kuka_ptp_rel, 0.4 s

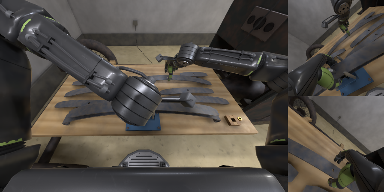R joints 99 41 -99 104 58 -68 71, 558 -150 86, 5 0 -100, 100 1 5, 57, tips 15 10 124, 24 82 125, 6 83 125, -10 40 66, -22 40 60. L joints 119 11 -92 136 82 -95 125, 298 1 144, 2 2 -100, -100 -2 -2, 28, tips 15 -24 124, 24 -69 125, 6 -65 125, -10 -43 56, -22 -42 51. Torso joints 306. Base. Head 0 52. Camera 97 -1 467, 61 0 -79, 0 -100 0

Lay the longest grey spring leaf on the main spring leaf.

R: PTP_REL {A1 -3.05, A2 -0.04, A3 -0.87, A4 -0.33, A5 -3.41, A6 1.81, A7 1.43}
R: GRIP(44.1)
R: SET_thumb({thumb_x 0.2, thumb_y 4.5, thumb_z 0.0})
R: SET_index({index_x 0.0, index_y -6.2, index_z 0.0})
R: SET_middle({middle_x 0.0, middle_y -6.1, middle_z 0.1})
L: PTP_REL {A1 -0.40, A2 -0.26, A3 -0.57, A4 0.21, A5 -0.67, A6 0.12, A7 0.51}
L: GRIP(63.9)
L: SET_thumb({thumb_x -0.8, thumb_y 21.1, thumb_z -0.3})
L: SET_index({index_x -0.1, index_y -22.8, index_z -1.1})
L: SET_middle({middle_x 0.1, middle_y -26.7, middle_z -1.0})
L: SET_ring({ring_x 0.1, ring_y 3.3, ring_z 3.2})
L: SET_little({little_x -0.5, little_y -0.4, little_z 2.7})
